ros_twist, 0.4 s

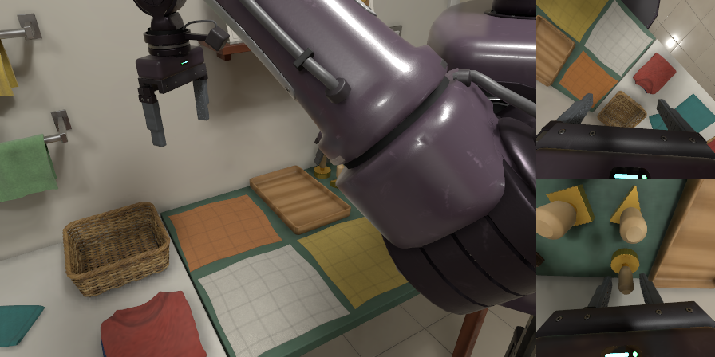R 457 -616 66, 37 -17 -91, 43 90 0, 47. L 512 -17 406, 0 0 -100, 0 100 0, 110. Base. Camera 102 451 648, 40 -76 -51, -89 -45 -4

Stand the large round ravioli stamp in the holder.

right_twist: {linear: {x: 0.015, y: -0.008, z: -0.040}, angular: {x: -0.01, y: 0.00, z: 0.00}}
right_gripper: {position: 0.047}
left_twist: {linear: {x: 0.001, y: -0.001, z: 0.000}, angular: {x: 0.00, y: 0.00, z: 0.00}}
left_gripper: {position: 0.110}
cmd_vel: {linear: {x: 0.000, y: 0.000}, angular: {z: 0.000}}
